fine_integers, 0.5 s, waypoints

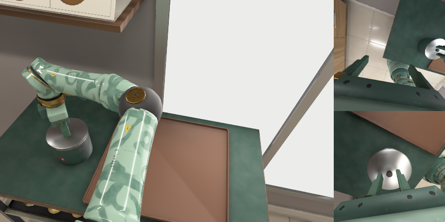R 516 8 129, 0 -1 -100, -84 -54 0, 37. L 466 283 306, 0 0 -100, 0 -100 0, 110. Base. Camera 85 -332 712, 69 3 -72, 11 -99 6
51591,819,12906,27543,-15036,66,3658,46593,28265,30610,31410,18,-15,11000,0,0,0

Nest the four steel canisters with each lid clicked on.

45137,1309,19671,27487,-15028,193,10986,46569,28280,30630,31411,18,2,11000,-5,13,13
